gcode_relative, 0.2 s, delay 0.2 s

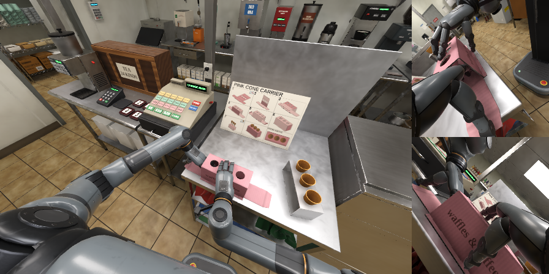R 457 31 945, 63 -10 -77, 77 20 60, 96, tips 17 -13 122, 30 111 121, 6 109 124, -18 107 121. L 498 177 881, 0 0 -100, 23 97 0, 96, tips 17 37 106, 32 -130 107, 6 -131 107, -20 -131 104. Base. Camera 126 22 1530, 67 20 -72, 28 -96 0

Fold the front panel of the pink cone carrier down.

T1 G91 G1 X-2.0 Y0.4 Z-0.2 A0.0 B0.0 C0.0 S91.4
T1 M100 (index) 0.2 -2.6 0.4
T1 M100 (middle) 0.0 -1.5 0.1
